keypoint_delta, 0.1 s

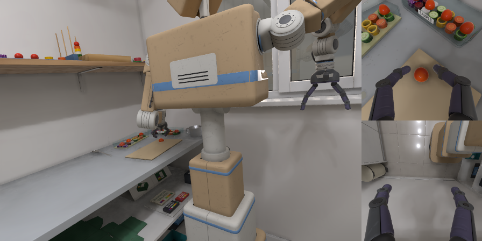R 571 154 779, 0 100 0, -82 0 58, 126, tips 0 -74 146, 0 74 147. L -181 334 1309, -15 76 63, 97 0 24, 48, tips 0 33 146, 0 -32 146. Base. Camera 381, -2 18 98, 99 12 0

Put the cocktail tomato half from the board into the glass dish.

R499500500501499500501500500 L493484519514527464505526461t500500500i500500500 B500500500
